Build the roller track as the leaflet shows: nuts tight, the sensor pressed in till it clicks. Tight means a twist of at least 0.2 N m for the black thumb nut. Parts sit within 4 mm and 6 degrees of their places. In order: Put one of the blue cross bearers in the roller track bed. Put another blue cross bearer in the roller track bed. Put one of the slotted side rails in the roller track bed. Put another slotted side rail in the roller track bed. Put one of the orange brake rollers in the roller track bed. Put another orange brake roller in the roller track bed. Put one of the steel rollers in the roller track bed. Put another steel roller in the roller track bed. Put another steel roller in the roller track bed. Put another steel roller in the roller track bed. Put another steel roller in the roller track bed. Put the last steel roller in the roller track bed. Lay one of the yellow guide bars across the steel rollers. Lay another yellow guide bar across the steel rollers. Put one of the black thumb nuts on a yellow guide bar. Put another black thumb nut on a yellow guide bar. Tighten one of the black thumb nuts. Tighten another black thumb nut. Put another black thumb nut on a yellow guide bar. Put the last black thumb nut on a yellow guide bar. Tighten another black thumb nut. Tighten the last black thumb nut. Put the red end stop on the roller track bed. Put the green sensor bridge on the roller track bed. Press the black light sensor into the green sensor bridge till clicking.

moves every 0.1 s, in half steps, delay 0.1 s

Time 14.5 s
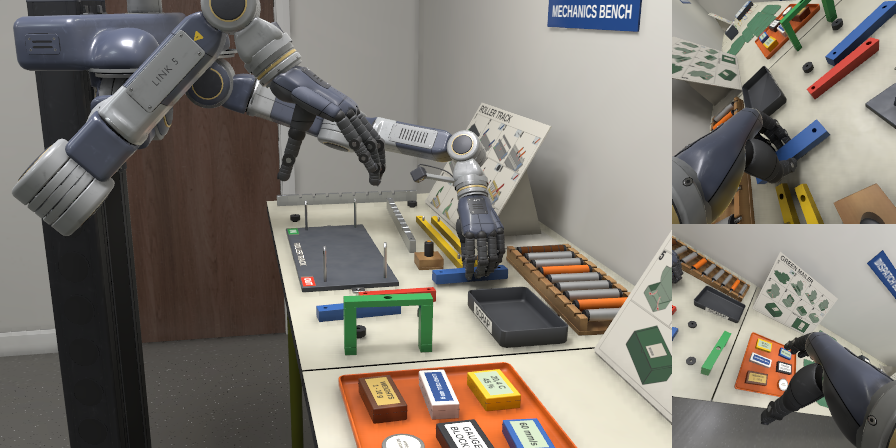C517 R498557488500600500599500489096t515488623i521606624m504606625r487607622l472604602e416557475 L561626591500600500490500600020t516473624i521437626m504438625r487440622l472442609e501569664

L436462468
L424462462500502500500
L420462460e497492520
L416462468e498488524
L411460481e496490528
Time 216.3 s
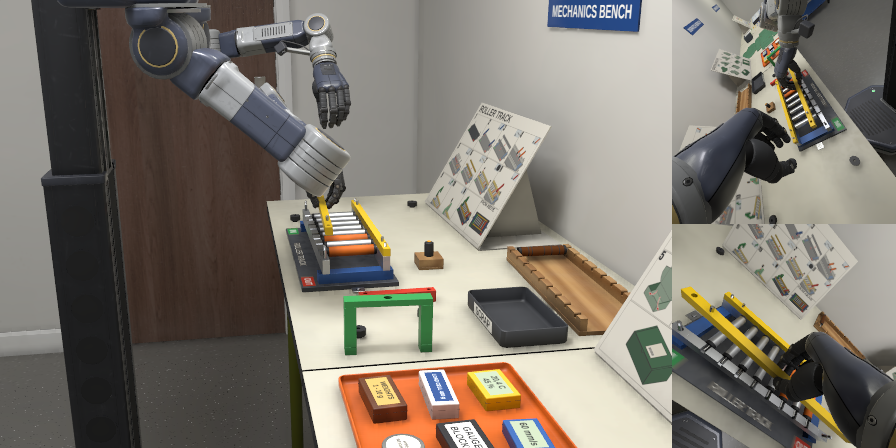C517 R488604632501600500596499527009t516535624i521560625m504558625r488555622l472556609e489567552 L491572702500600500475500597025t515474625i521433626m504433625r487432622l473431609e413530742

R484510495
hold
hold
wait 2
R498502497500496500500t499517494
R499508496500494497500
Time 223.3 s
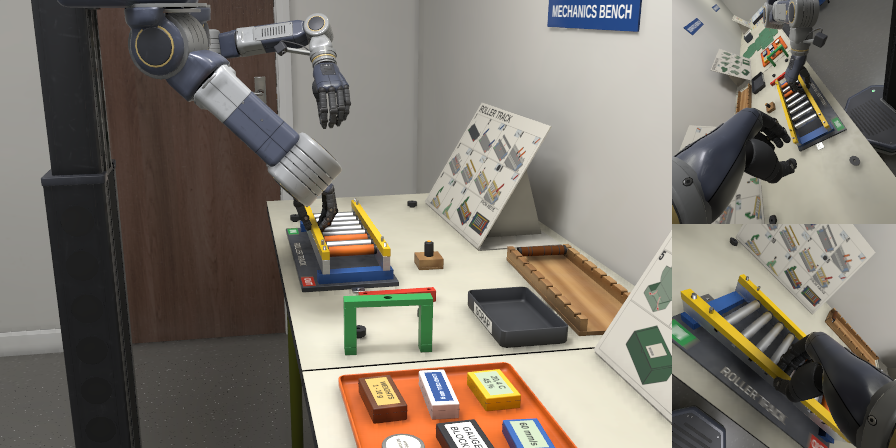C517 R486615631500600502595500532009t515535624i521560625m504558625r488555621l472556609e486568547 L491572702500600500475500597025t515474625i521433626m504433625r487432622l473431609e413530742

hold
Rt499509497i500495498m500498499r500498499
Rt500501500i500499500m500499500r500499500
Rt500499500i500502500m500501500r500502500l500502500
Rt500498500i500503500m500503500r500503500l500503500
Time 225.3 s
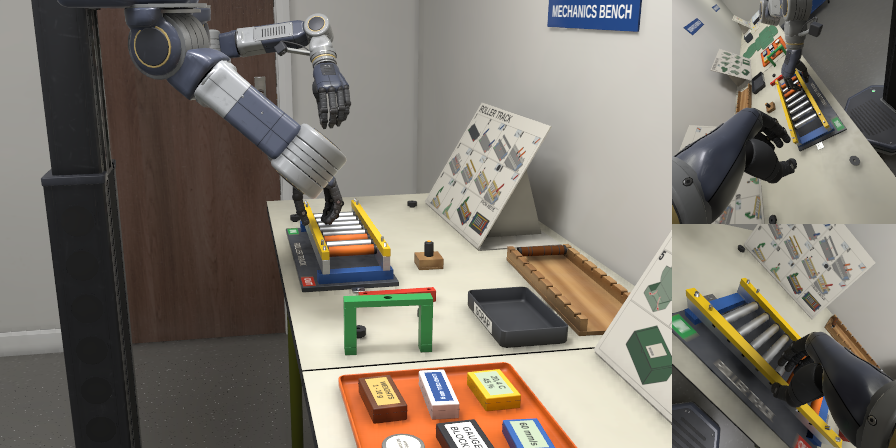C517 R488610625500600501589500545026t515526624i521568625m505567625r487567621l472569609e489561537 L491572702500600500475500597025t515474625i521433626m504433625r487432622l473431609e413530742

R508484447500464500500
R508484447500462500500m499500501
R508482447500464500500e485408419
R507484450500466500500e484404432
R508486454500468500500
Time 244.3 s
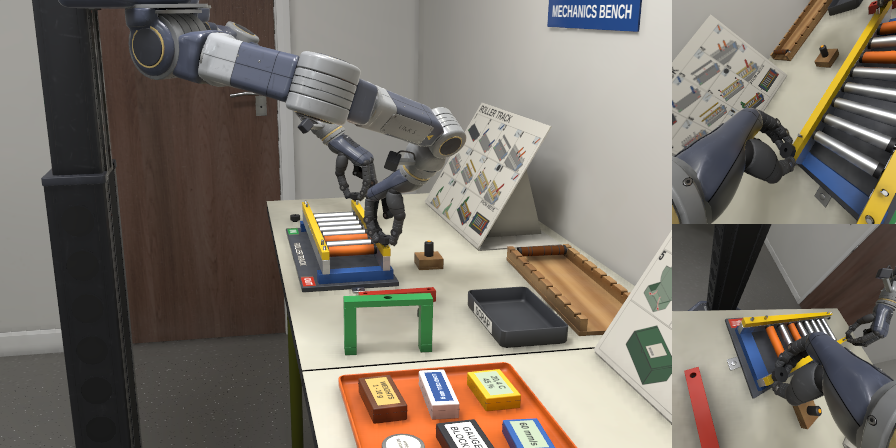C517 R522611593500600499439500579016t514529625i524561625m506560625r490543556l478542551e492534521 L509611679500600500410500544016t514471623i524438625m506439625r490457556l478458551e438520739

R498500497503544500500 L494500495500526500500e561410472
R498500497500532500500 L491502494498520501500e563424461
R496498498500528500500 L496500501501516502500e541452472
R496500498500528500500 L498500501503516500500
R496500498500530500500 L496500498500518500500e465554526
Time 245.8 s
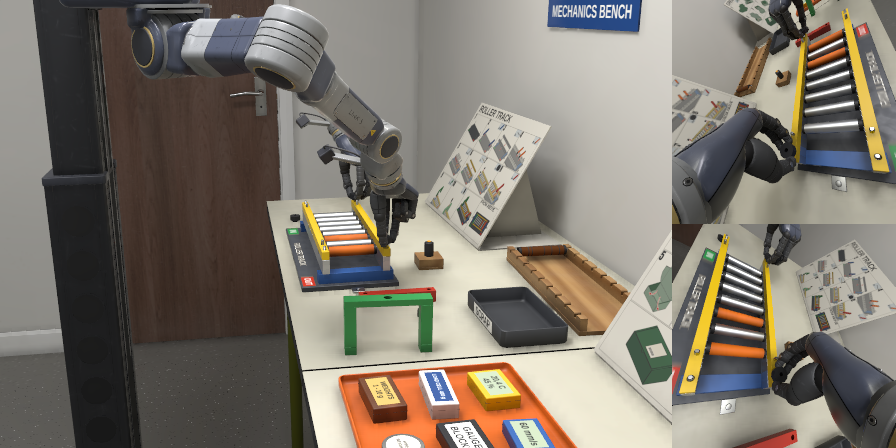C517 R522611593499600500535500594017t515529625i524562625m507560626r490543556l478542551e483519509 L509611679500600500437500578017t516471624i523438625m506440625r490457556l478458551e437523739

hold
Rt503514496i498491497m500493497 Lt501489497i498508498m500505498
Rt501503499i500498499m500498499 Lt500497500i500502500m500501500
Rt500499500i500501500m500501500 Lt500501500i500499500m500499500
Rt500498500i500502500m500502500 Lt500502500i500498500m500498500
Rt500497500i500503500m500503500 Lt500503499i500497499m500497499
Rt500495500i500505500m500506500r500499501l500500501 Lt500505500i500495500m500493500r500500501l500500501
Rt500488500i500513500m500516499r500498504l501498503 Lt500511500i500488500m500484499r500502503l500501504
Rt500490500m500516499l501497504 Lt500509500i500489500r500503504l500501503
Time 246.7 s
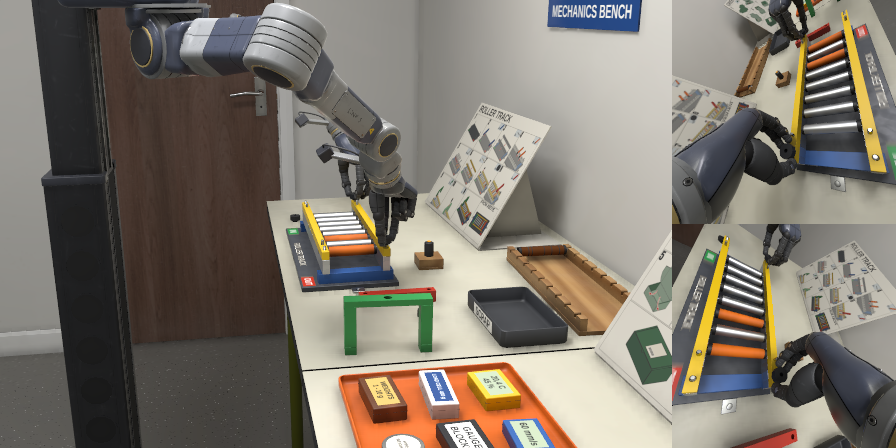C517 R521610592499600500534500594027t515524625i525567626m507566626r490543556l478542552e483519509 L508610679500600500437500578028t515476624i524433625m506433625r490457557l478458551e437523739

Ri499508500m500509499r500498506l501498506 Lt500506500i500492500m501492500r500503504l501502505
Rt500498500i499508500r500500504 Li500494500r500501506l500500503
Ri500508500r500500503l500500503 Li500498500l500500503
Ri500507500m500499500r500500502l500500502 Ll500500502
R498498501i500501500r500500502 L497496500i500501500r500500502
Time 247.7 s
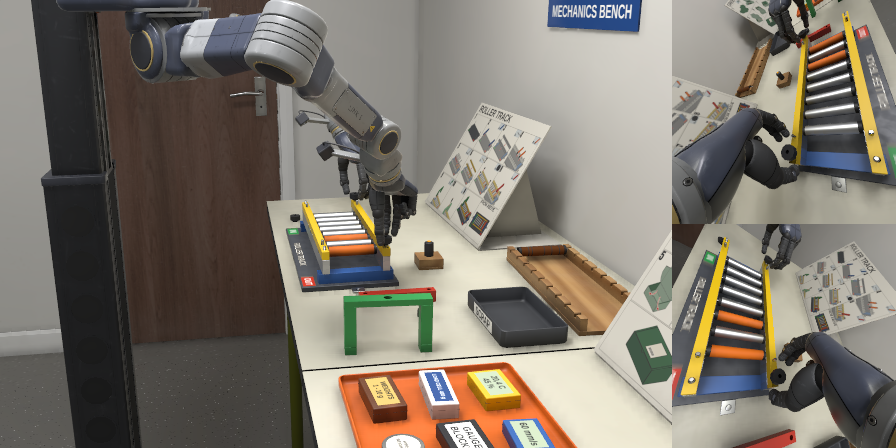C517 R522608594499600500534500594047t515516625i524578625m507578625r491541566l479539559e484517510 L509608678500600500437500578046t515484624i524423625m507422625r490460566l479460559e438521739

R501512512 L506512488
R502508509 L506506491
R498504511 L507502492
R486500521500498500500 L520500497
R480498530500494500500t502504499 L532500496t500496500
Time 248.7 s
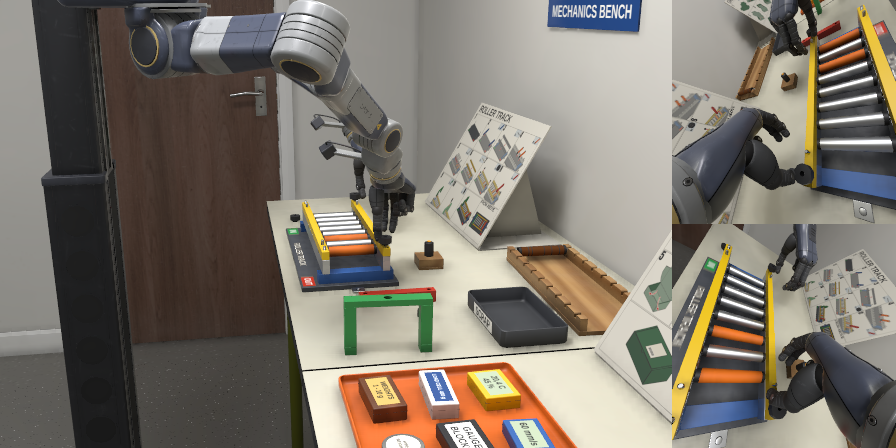C517 R524611605499600500529500596044t518519624i524578625m507578625r491541566l479539559e491521518 L517611671500600500437500578044t510482624i524423625m507422625r490460566l478461559e449522735

R515498469502494499500t497500500 L457498492t507499501
R498498464502494499500t497497500 L465498516t504503501
R482500469500492500500t498494501 L478500531t502505501
R466502481498492501500t500491502 L499500536t499507500
R459502495498494501500t503490502e494488492 L518500534t496508500
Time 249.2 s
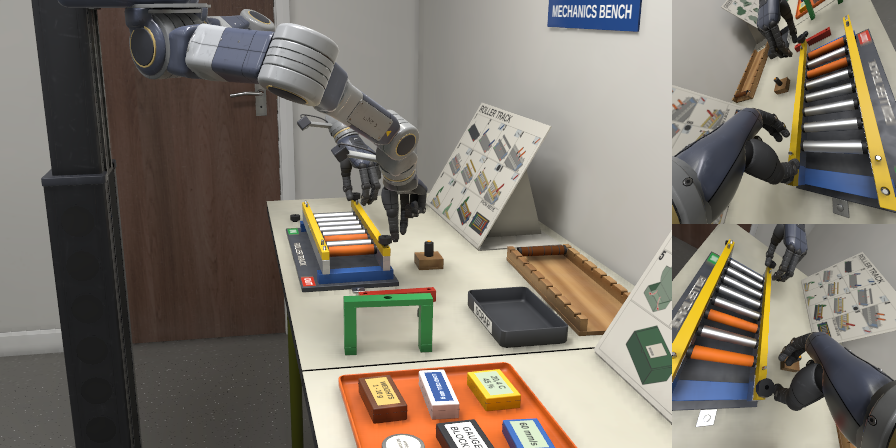C517 R525610597500600500523500597040t511523623i524578625m507578625r491541566l479539559e485525511 L510611672500600500437500578039t520477624i524423625m507422625r490460566l478461559e442522738

R462502516500494500500t506492501 L532500519t493508500e509516496
R472500533501494502500t509497500 L541500505t490504500
R493500540501494502500t508503500 L536500485t489497500
R512500536500494500500t505507500 L521500467t490490499
R526498521500494500500t501510500 L499498458t496487499
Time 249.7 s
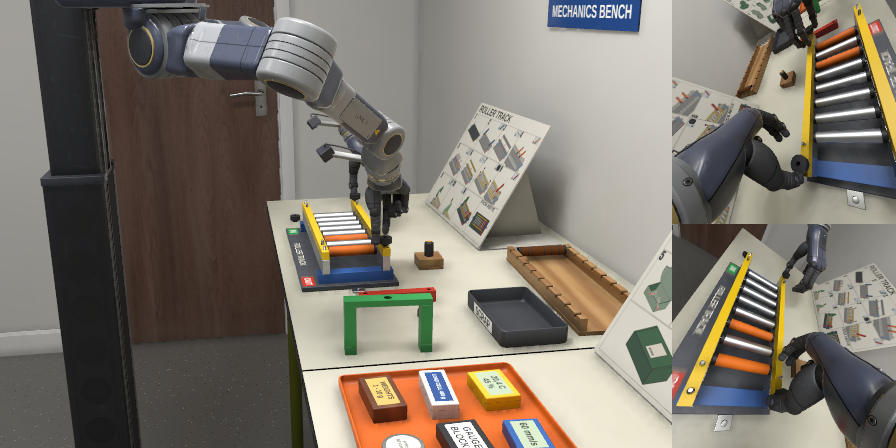C517 R520611603499600500517500599055t519507625i524578625m507578625r491541566l479539559e489524515 L517611674500600500437500578057t512495624i524423625m507422625r490460566l478461559e447524735

R532498503502494499500t497510500 L477496462t501486499
R528498481502494499500t494506500 L462496479t507489500e501474502
R518500467502494499500t492501500 L458500497t510495501e487480510
R499500461499494498500t492496500 L466502518t510502502
R479502466499494498500t493491500 L482502533t509509503
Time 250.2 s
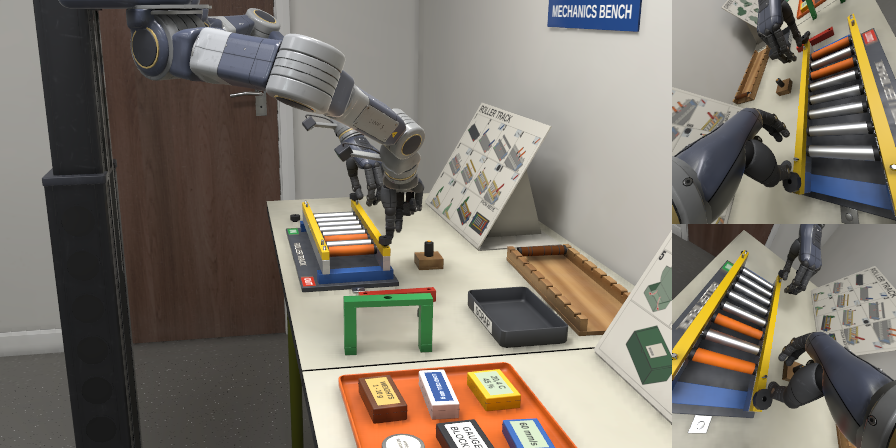C517 R527610601500600501512499599036t516526623i524578625m507578625r491541566l479539559e487529513 L511610669500600500438500578033t511471622i524423625m507422625r490460566l478461559e446520736

R464502482500494500500t498489501e485496484 L503502538t505513503
R457500499498494501500t502489501e495490494 L521504534t500517503
R462500519498494501500t507493501e504498505 L534504519t494517502
R473500535501494502500t508498501e515502516 L541502505t492517501
R494502542501494502500t508503501e525502527 L534502489t486511500
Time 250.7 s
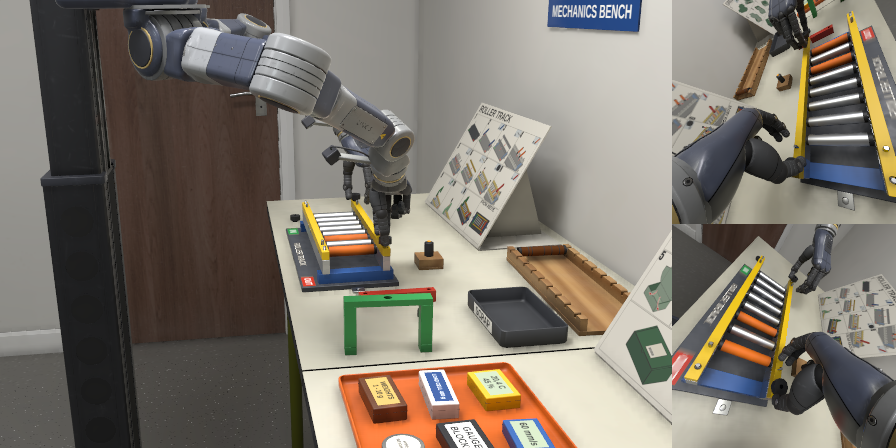C517 R518610598500600500506500600054t511508624i524578625m507578625r490541566l479539559e486528512 L513611673499600499437500578047t533485624i524423625m507422625r490460566l478461559e445524736

R516500538500494500500t505507500 L520502480t483505500
R529500523500494500500t502510500 L502502479t480497501
R535500504500494500500t496511500 L484500485t479492501
R534500482500492497500t493508500 L473500497t482489500
R521500467500492497500t491501500 L472502513t481488499
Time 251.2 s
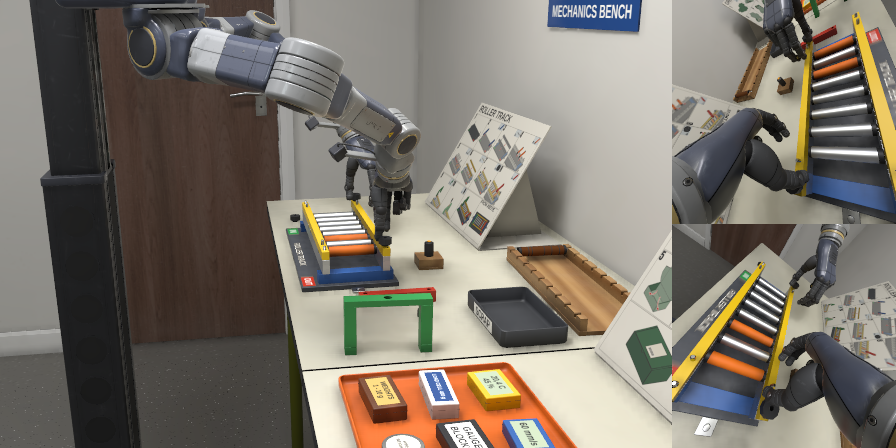C517 R523610604499600500500500600041t523521624i524578625m507578625r491541566l479539559e489531517 L513611669499600500437500577055t520493624i524423625m507422625r490460566l478461559e448520735

R499502461500494500500t491495500 L481500529t484490498e466508515
R479502466500494500500t493490501 L496500535t486495498
R463502480498494501500t498486501 L519500536
R456502498498494501500t504485502e493492490 L536500528t486500499
R460502520500494503500t509491501e506492505 L545498507
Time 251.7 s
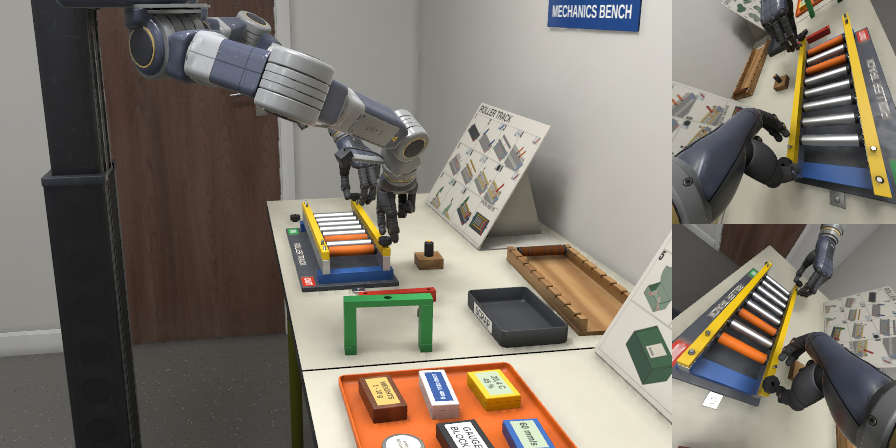C517 R521610597500600500494500600047t504515623i524578625m507578625r490541566l479539559e485531512 L511611675499600500437499577050t510488624i524423625m507422625r490460566l478461559e442524737

R475500533501494502500t512500501e518494517 L534498482t498495500
R494498539500494500500t510507501e525502527 L515498469t509501501
R511498534500494500500t506513501e524510529 L495498466t512503501
R526498521502494499500t500516500e519512526 L478498474t510502501
R535498504502492499500t496515500 L468502487t506502500
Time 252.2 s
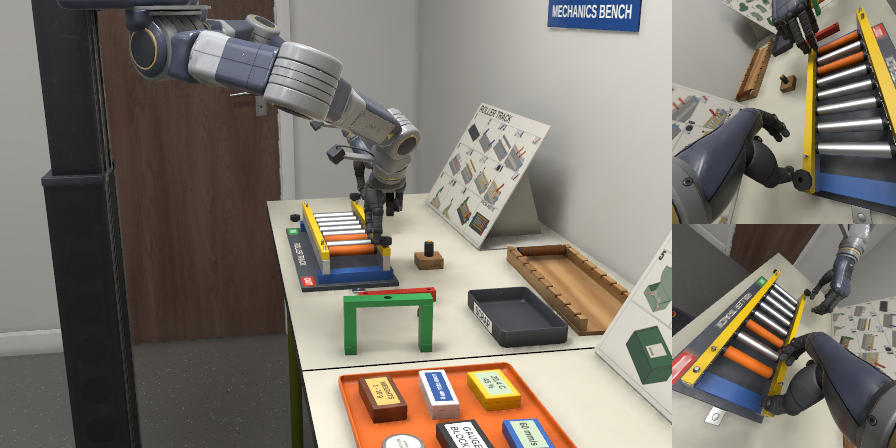C517 R519611604499600499489501599054t526508625i524578625m507578625r491541566l479539559e489531517 L516611669500600500437500578043t510481624i524423625m507422625r490460566l478461559e449522734

R532498483500492497500t489512500 L462504503t507504501
R521500467500494497500t486503500 L468502521t506506501e471494514
R497502462500494500500t488495500 L483502535t503508501
R479502466500492500500t491487501 L500502537t499509501
R464502479499492498500t496482503 L520500527t496507500
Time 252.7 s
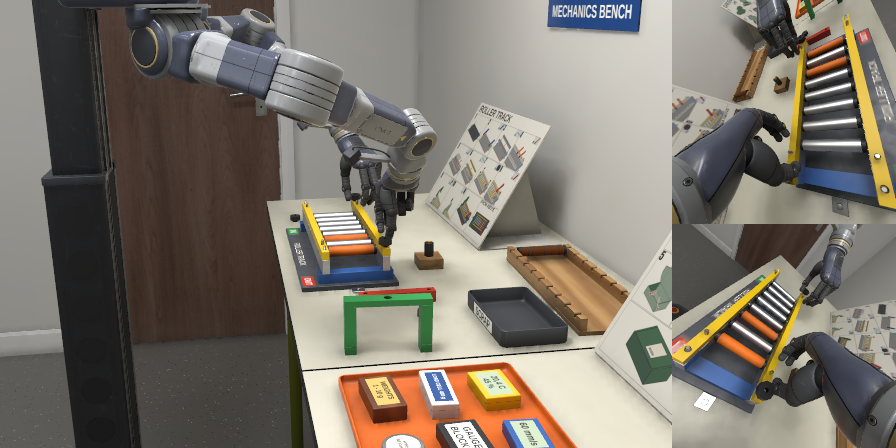C517 R523610599500600501483499598028t512535621i524578625m507578625r491541566l479539559e487533515 L510611673500600500437500578045t521483625i524423625m507422625r490460566l478461559e442522738

R460504493497494500500t502476504 L532498513t494504500
R463504507497494502500t505474504 L534496492t493499500
R473504517498494504500t512474504e515496516 L525496474t494495500e536502485
R490504520500496503500t518478503e521498524 L507496462t497494500e535490487
R505502516498496501500t521484503 L489496461t500491500e526484488
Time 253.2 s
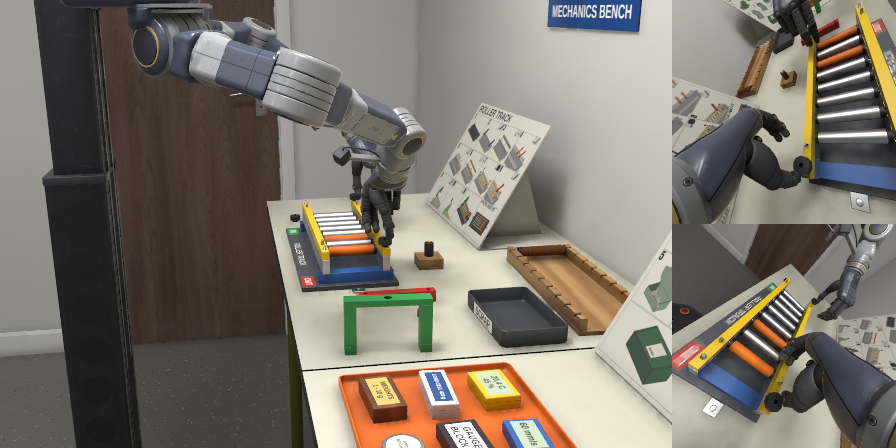C517 R517610603500600500476500597047t497516622i524578625m507578625r491541566l479539559e489532517 L518612674500600500437500578054t511492624i524423625m507422625r490460566l478461559e448523735

R518504504498496501500t523489502 L472498469t504491500
R523504488500496503500t525493501 L460498483t509493500
R517504470501496502500t521495500 L458502507t510500500
R506504461500496500500t516495499 L469502525t509505501
R485502459498496501500t514495499 L487502537t505509501
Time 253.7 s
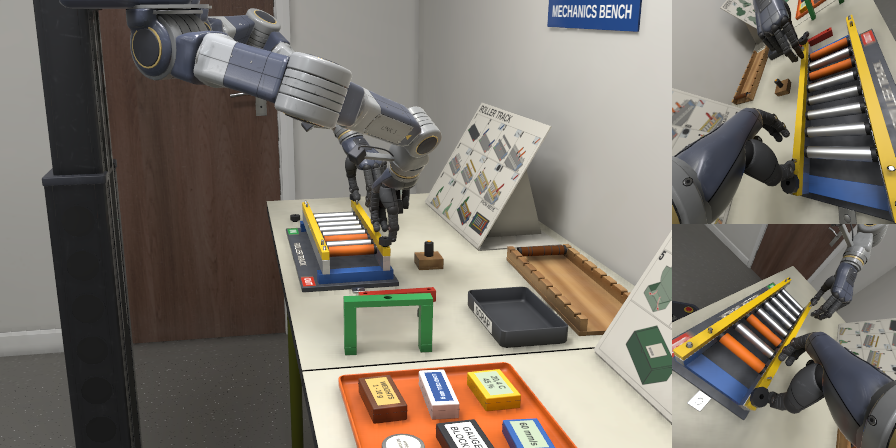C517 R523611601500600500470500595052t517510625i524578625m507578625r491541566l479539559e490535518 L511611670500600500438500578036t516474623i524423625m507422625r490460566l478461559e445520736

R469500471498496501500t510501500e486494481 L506502538t501511501
R464500492500496500500t495506501e489492486 L526500528t496511501
R466500508500494500500t489508501 L537502513t493508501
R477500522500494500500t488508500 L538502494t492503500
R489500533500494500500t492505499 L528500474t491494500e534498485
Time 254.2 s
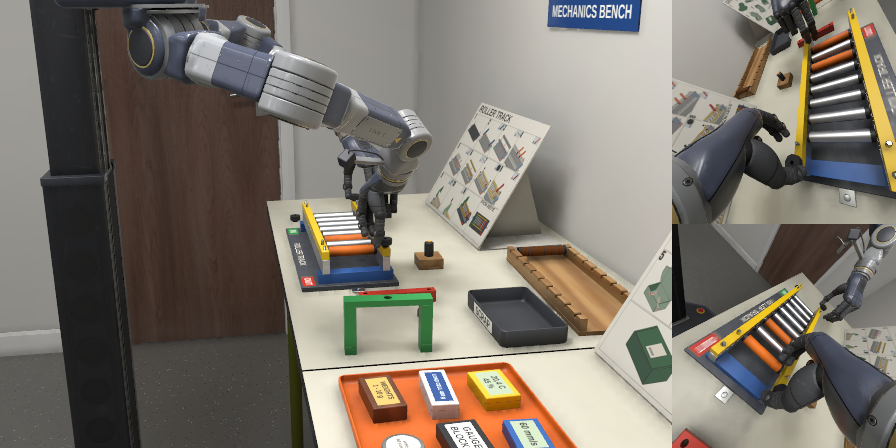C517 R515611598500600500465500594050t521512625i524578625m507578625r491541566l479539559e488534515 L514612675499600500437500578057t522495624i524423625m507422625r490460566l478461559e445525736

R505500531500494500500 L506498461t493487500e532482486
R521500522500494500500t495502500 L485498459t498484500
R531498505500494500500t493500500 L466498471t505483500
R530498487500494500500 L456498488t511487501
R520500470502494499500t496496500 L458502511t513496501
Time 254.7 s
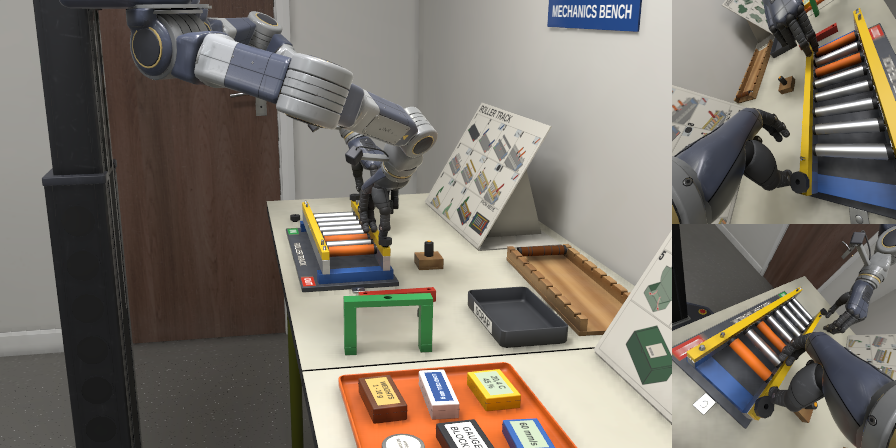C517 R520611604499600499460500592043t515520624i524578625m507578625r491541566l479539559e492535521 L514611669500600500438500578039t506477623i524423625m507422625r490460566l478461559e448520735

R504500465502494499500e493500490 L474502532t510503501
R487500465500494500500t501495501 L494502539t507508501
R477500472498494501500t504495501 L510502537t502512502
R480500487t507496501 L511502524t496514502
R490500497t509500501 L506502515t493514502
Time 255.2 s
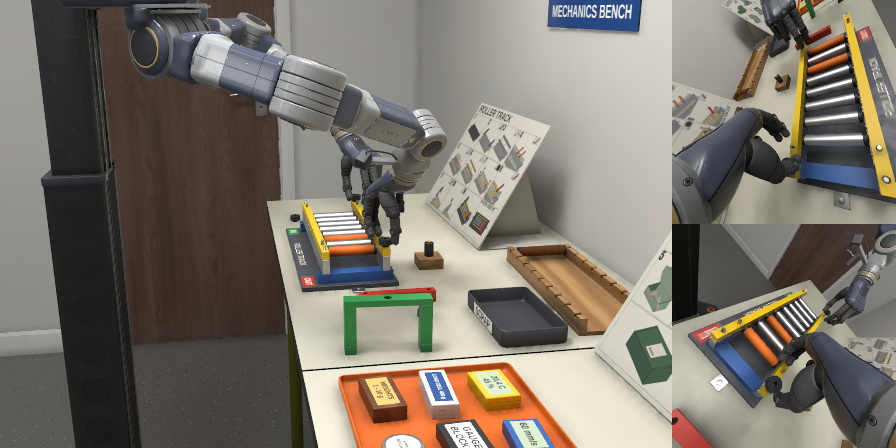C517 R519611596500600500455500589049t510513624i524578625m507578625r491541566l479539559e489535517 L511611674499600499437500578038t528476623i524423625m507422625r490460566l478461559e442523738

Rt506502500 Lt488511501
Rt505503500 Lt487507500
Rt503504500 Lt488502500
Rt502505500 Lt492499500
R484498502502498499500t501506500 L509498498t497496500
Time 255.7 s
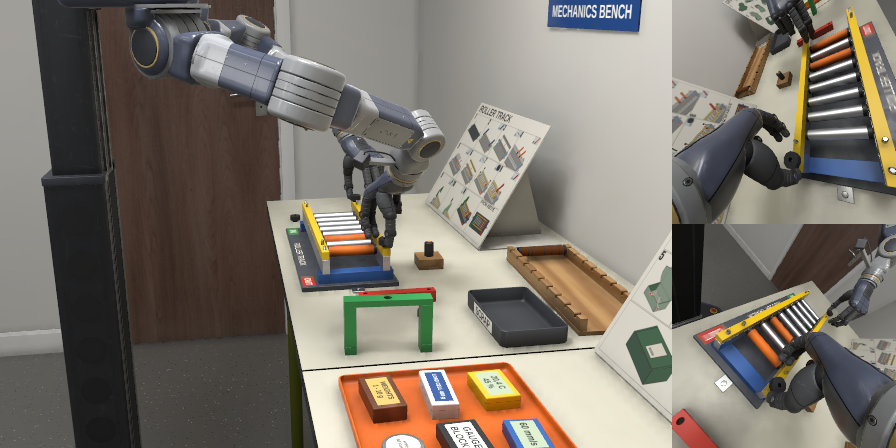C517 R519611596499600499455500589051t517512625i524578625m507578625r491541566l479539559e489535517 L512612676500600500437500578052t513490625i524423625m507422625r490460566l478461559e442524738

R468498507502496499500t501507499 L525498497t502495500
R467498519500496500500t500508499 L528500487t504495500e532506486
R479500533500494500500t499508499e517496520 L521500472t504494499e540494483
R499500533500494500500t497505500 L503500463t505493499
R517500527500494500500t497502500 L483498463t506493499
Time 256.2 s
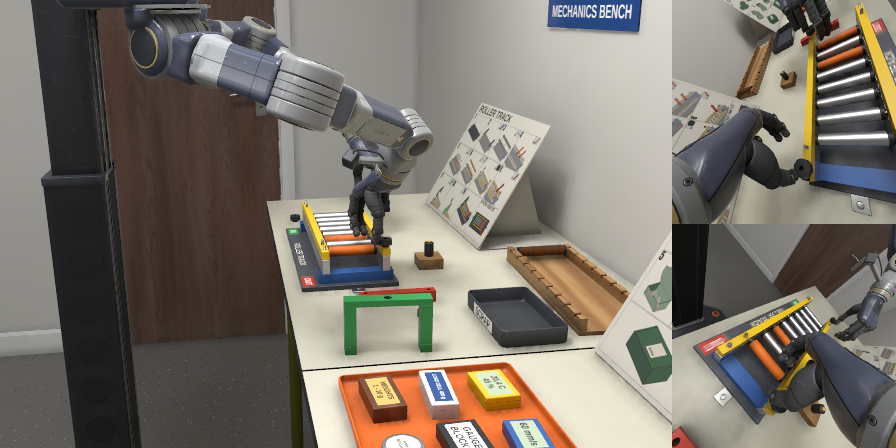C517 R514611601500600500451500587043t518519624i524578625m507578625r491541566l479539559e491534520 L518612673500600500437500578050t511488624i524423625m507422625r490460566l478461559e449523735

R526500511500494500500t497498500 L465498473t508493500
R528498494500494500500t499497500 L455500486t512495501
R523498478500494497500t498495500 L460500513t509502501
R511500467500494500500t499493501 L474500529t506504501
R496500461500494500500t501489501e491496484 L497502532t501504501
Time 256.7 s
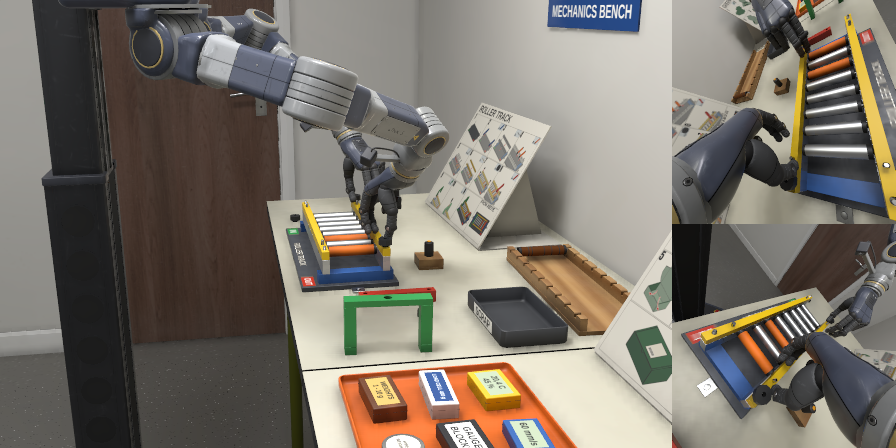C517 R520611601500600500446500584037t513525623i524578625m507578625r491541566l479539559e493536523 L510611671500600500437500578041t520479624i524423625m507422625r490460566l478461559e444521737

R480502460500494500500t504486502 L517500530t498505501
R469504471497494500500t508483502 L530498513t495504501e511514494
R460504483496494501500t512481503 L538496497t493503500
R463504497497496502500t516482503 L532496476t491498500
R473504510500496503500t523485503 L519494461t491491499
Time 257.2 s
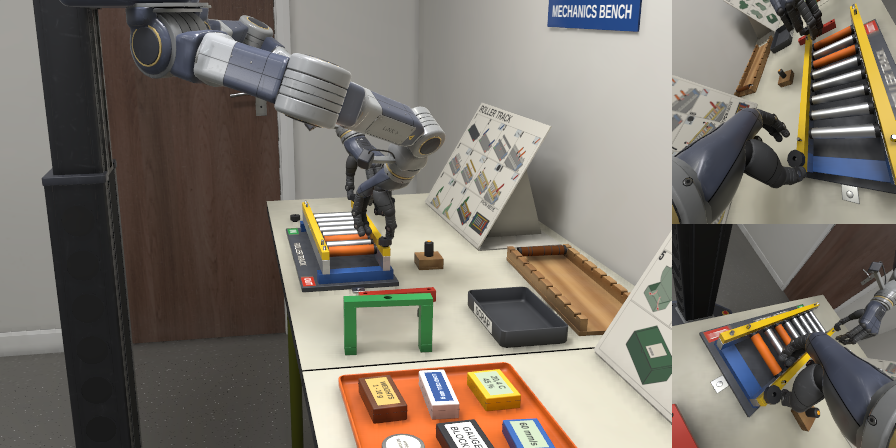C517 R515611599501600500440500580045t496518621i524578625m507578625r491541566l479539559e491535520 L516612676500600500437500578055t520493625i524423625m507422625r490460566l478461559e446524736

R489502516500496503500t528490503 L497496455t494487499
R506502515498498501500t530497502 L475496459t500487499
R517504502498498501500t531502501e517500527 L463496473t506486500
R522504486500498503500t525505500 L455500496t511493501
R517502470498498501500t520503500 L464500519t509501501e476500511
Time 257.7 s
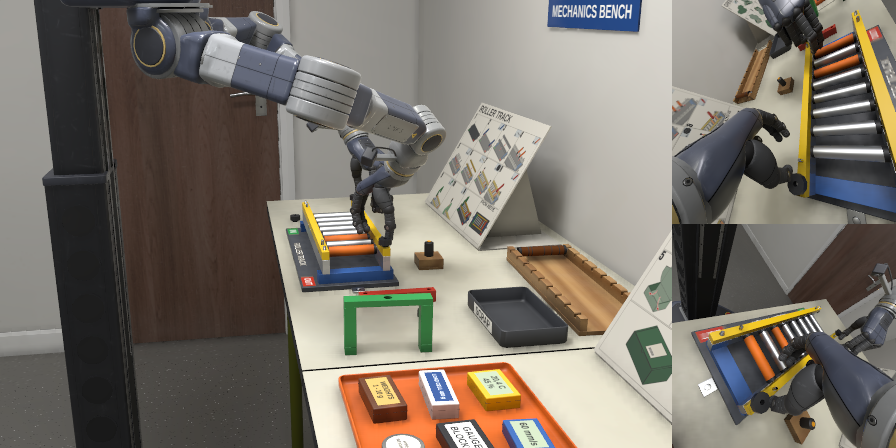C517 R518611603500600500436500577050t516512624i524578625m507578625r491541566l479539559e495535526 L513611669500600500438500578036t509474623i524423625m507422625r490460566l478461559e447520735

R506504458498496501500t516499499 L482502533t507507501e468510514
R490504453498496501500t514495500 L503502535t503512502
R471506454498496501500t515491500 L521502532t497517503
R459504465497496502500t519487500 L532502516t492519503
R456504481495498504500t525486501 L538502501t488522503
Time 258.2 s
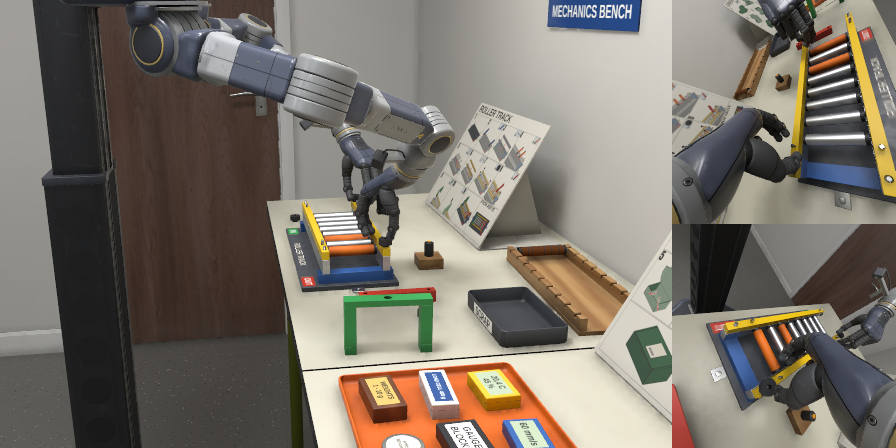C517 R518610598502600502431500572040t505522623i524578625m507578625r491541566l479539559e493535523 L512611674499600498437501578033t533471622i524423625m507422625r490460566l478461559e444524737

R460510497495498504500t530490501 L532502489t483520502
R471510511495498506500t536496500 L520502480t479515501e532492486
R490510517498500507500t537503500e515506524 L499502478t476508500e522486493
R506510515498500507500t534511500e517500530 L481500482t475501500
R513512500499498506500t529515499 L473500497t478496500
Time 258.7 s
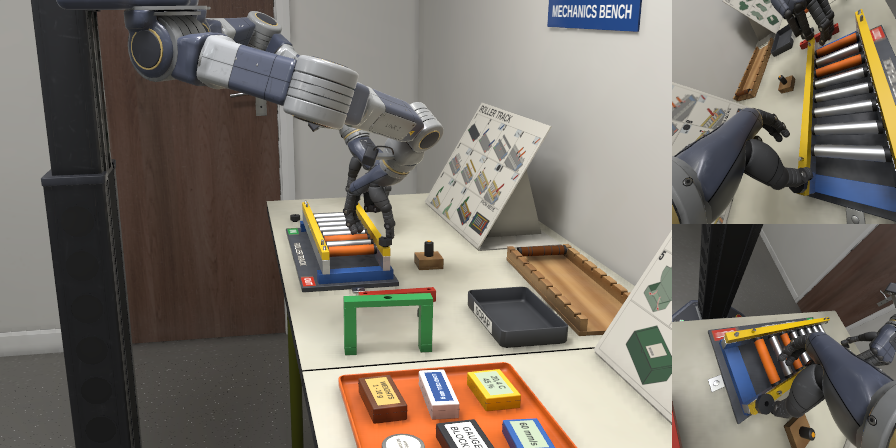C517 R515609602502600500427501568060t512503624i524578625m507578625r491541566l479539559e496534527 L515611669499600500436499577058t526496624i524423625m507422625r490460566l478461559e450520734

R517512482499498506500t522516499 L470500513t477492498
R511510467499498506500t518515499 L477500527t480493498
R499510456501498504500t516510499 L494502539t483498498
R481512454500498503500t515505499 L515502541
R465512459498498504500t517499500e483500470 L535502537t484509499
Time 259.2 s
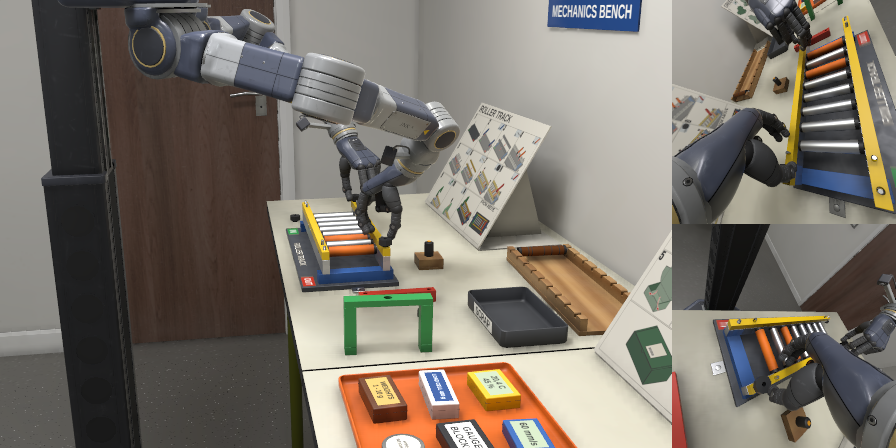C517 R520609598502600501423501564039t515524623i524578625m507578625r490541566l479539559e495535527 L509611672499600499437500578037t517475624i524423625m507422625r490460566l478461559e443522737

R457512472496496505500t521497500 L546502521t479513499
R453512487495496506500t526497501 L548504507t474514498e526512488
R461512504495498506500t531501500 L538502494t471512498e528504487
R474510515495498506500t534508500 L524502485t468505497e526494488
R492510519496498508500t534515500 L505502486t468498497
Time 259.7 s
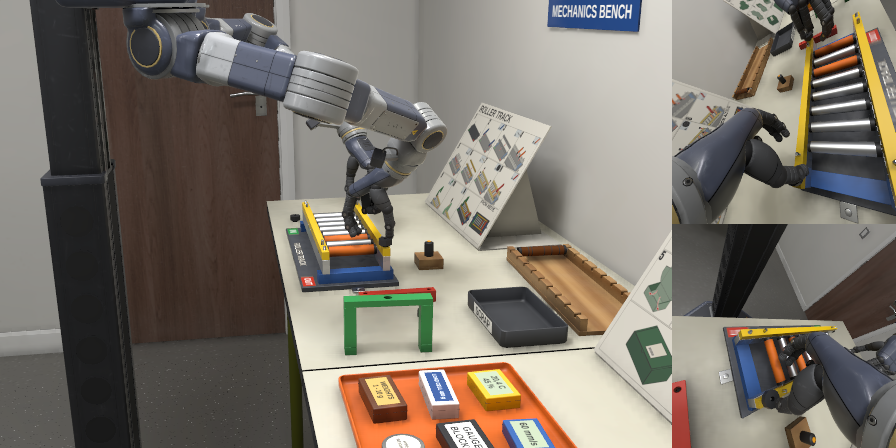C517 R513610599503600501419502559058t503505623i524578625m507578625r491541566l479539559e496534527 L514611670498600499436499577057t527495624i524423625m507422625r490460566l478461559e450521734

R506510515498500507500t533521499 L485500494t470491497
R516512501499498506500t528524498e509502523 L479500508t472486496
R518512484499498506500t521525497 L479500523t478485496
R509514468499498506500t517522496 L491500534t481488496
R495512456499498506500 L508500544t484494497
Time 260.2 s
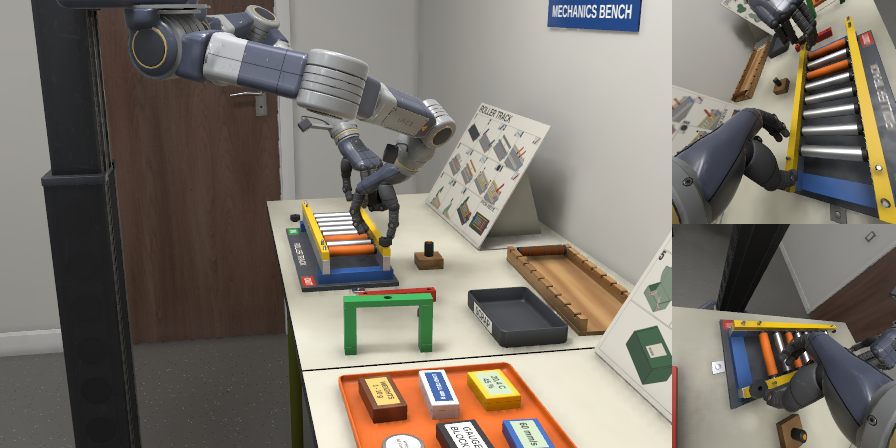C517 R519609600503600500416502555044t522518624i524578625m507578625r491541566l479539559e498534532 L509612670499600499436500577044t510482623i524423625m507422625r490460566l478461559e445519736

R492510459499498506500t514511497 L515498541t484500498
R496506468t518506498 L513494535t481506498
R501498474t520503499 L508486531t479512499
R504488475t520499500 L504478532t477516499
R503488480t517497500 L504480529t477520499
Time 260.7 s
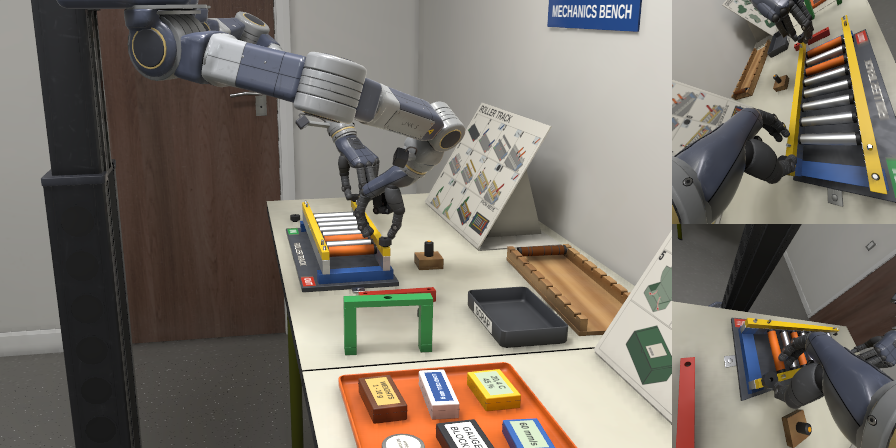C517 R520609594501600500415500553035t525527623i524578625m507578625r491541566l479539559e497534529 L508610674498600499437500578033t518471623i524423625m507422625r490460566l478461559e439521739

Rt494491502 Lt482516498
Rt488490502 L500500503t511503502
Rt486492501 Lt517497502
Rt489496500 Lt517494502
L495498496
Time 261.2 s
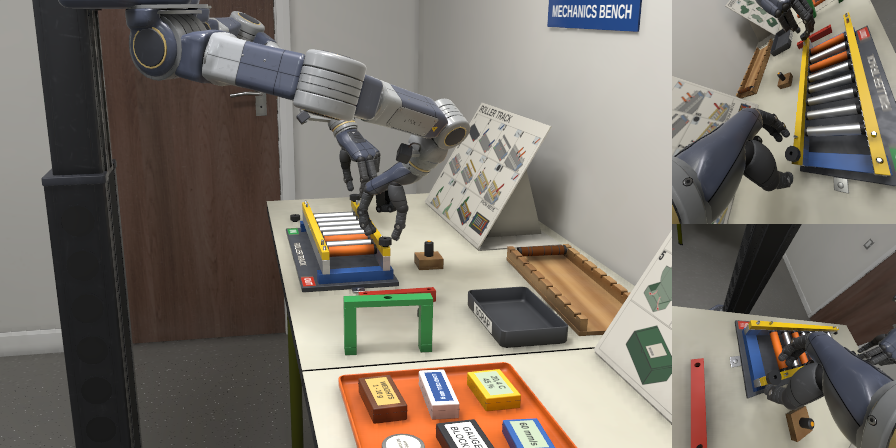C517 R521608594500600500415500553045t520517624i524578625m507578625r491541566l479539559e497533529 L509608678500600500437500578049t510487624i524423625m507422625r490460566l478461559e438521739

hold
hold
R500500497500484500500t500502500i500499500m500499500 L496500501500486500500t500499500i500501500m500502500e512468496
R501500494500470500500t500505500i500496500m500495500 L494500502502470499500t500496500i500505500m500505500e523442491
R499502496500478500500 L496500501502468499500t500496500
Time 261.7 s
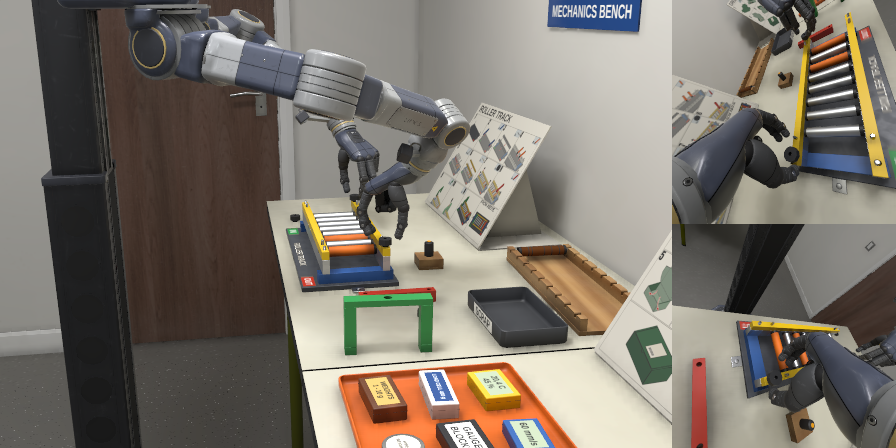C517 R521608593500600500411500546045t515518624i524577625m507577625r491541566l479539559e498533531 L508608679500600500431500573045t515483624i524423625m507423625r490460566l478461559e440514738

R498504497t500504500i500496500m500495500 L497500500500472500500t500496500i500505500m500505500e539438476
R498508497t500504500i500496500m500496500 L498498497500478500500t500496500i500504500m500504500e538448474
R498514497i500496500 L496502495t500496500
R497516500t500503500i500499500 L498508497t500499500i500501500m500501500
Rt499500500i500499500m500499500 L497516500t501493499i500503500m500504499r500499499l501500499e496532508
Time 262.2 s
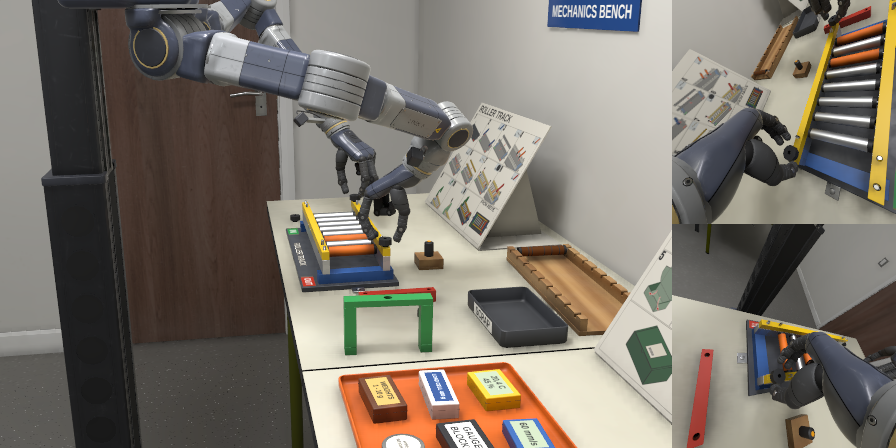C517 R521610592500600500409500541032t516524624i524571625m507570625r491541566l479539559e498535533 L508609678500600501419500559032t515477624i523430625m507430625r490460566l478461559e447505734

Rt500504499i500499500m500498500 L497516500t500499500i500501500m500501500r500499500l501500500e493532510
Rt499500500i500499500m500499500 L497508500t500493499i500503499m500503499r500499499l501500499
Ri500499500 Lt499502500i500499500m500498500r500500501l500500501
Rm500501500
Rt500499500 Lt500503501m500498501
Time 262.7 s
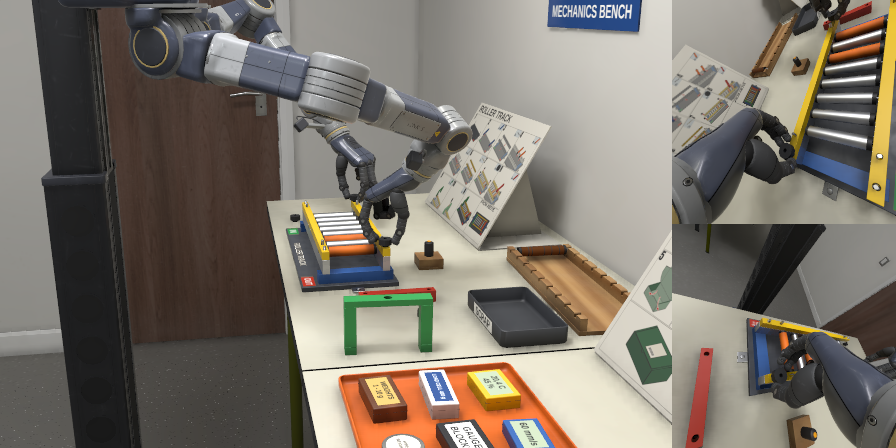C517 R521611592500600500409500541029t515525624i524570625m506569625r491541566l479539559e498535533 L508611679500600500419500559026t515473624i523432625m507432625r490460566l479461559e445509735

hold
hold
hold
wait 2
L496500495
hold
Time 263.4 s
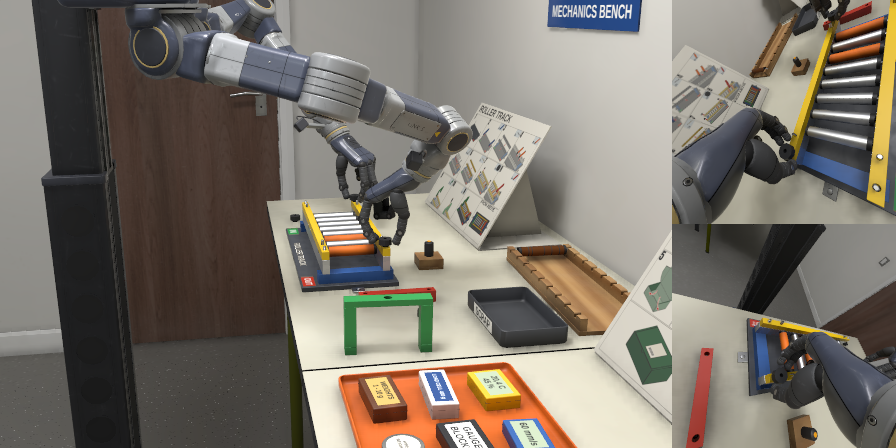C517 R521611592500600500409500541030t515524624i524569625m507570625r491541566l479539559e498535533 L508612678500600501419500559029t515476625i524431625m507430625r490460566l479461560e445509736

hold
L497498500
Rt500502500i500498500m500498500 Lt500496500i500502500m500503500
Rt500505500i500496500m500495500 Lt500494500i500504500m500505500
L497498500t500494500i500504500m500505500e495510504
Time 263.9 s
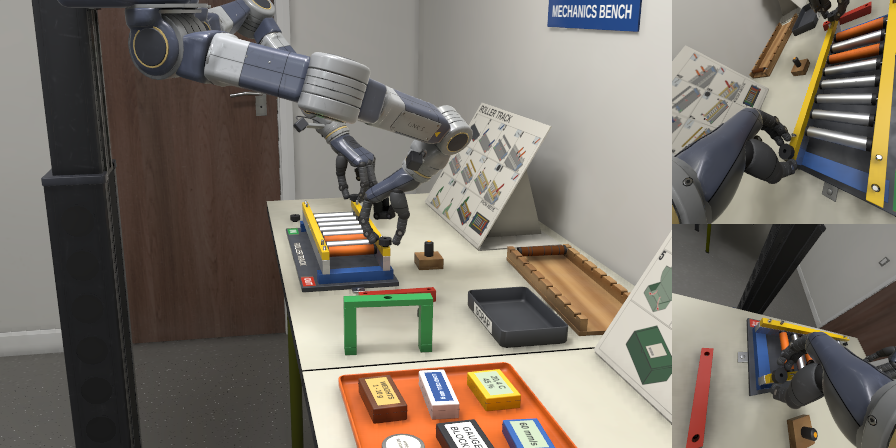C517 R521611592500600500409500541027t515526624i524568625m507568625r490541566l479539559e498535533 L508611678500600500419500559024t515473625i524433625m507433625r490460566l479461560e445509736

R497500500t500504500i500496500m500495500 Lt500495500i500504500m500505500
Rt500499500i500496500m500495500 Lt500500499i500504500m500505500
R497500500500508500500i500496500m500495500 L497500500500508500500i500504500m500501499e502504499
R497500500500520500500i500496500m499500500e496498488 L497500500500518500500i500505500e494516505
R499498498500524500500i500496500m500501500 L497498500500524500500t500499500i500499500m500502499
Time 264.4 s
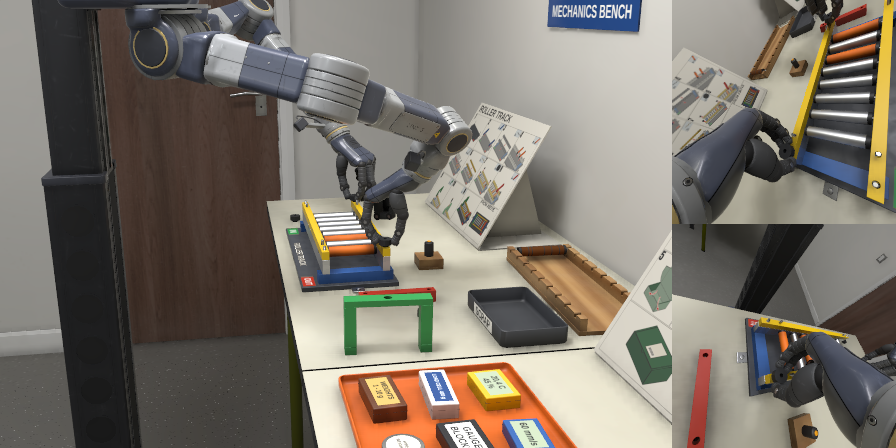C517 R521611593500600500412500547021t514526624i524562625m506562626r490541566l479539559e498535531 L508611678500600500423500564020t515472624i524438626m507435625r490460566l479461560e443512737

R499498498500528500500t501502500i500501500m500499500 L497500500500528500500t501488497i499505498m499508498r500500498l500500499
R499500498500532500500t501513497i499495498m500492497r500500499l500500499 L497500500500532500500t502478493i498509496m499512496r500500497l501500497
R499500498500534500500t502522493i498491496m499488495r499500497l501500497 L499498498500534500500t501478493i498511497
R499498498500534500500t502519494i499491497e483500473 L498498497500534500500r500500497l501499497e496542498
R500498500502534499500t503520494i499491497m499488495r500500497 L498498497500534500500t498478492i499511496m500511495r500500497l501500497
